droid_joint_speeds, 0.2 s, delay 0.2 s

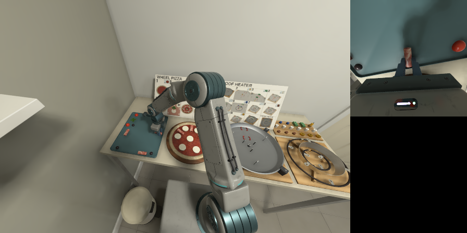R joints -22 40 24 102 -23 43 -21, 455 328 18, -1 -1 -100, 98 -18 -1, 16. Torso joints 541. Base. Head 8 46. Camera 3 161 673, 68 9 -72, 13 -99 0

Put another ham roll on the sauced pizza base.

[0.13, -0.20, 0.07, 0.10, 0.09, 0.10, -0.11, 0.87, 0.000, 0.000, 0.000, 0.00, 0.00, 0.00]
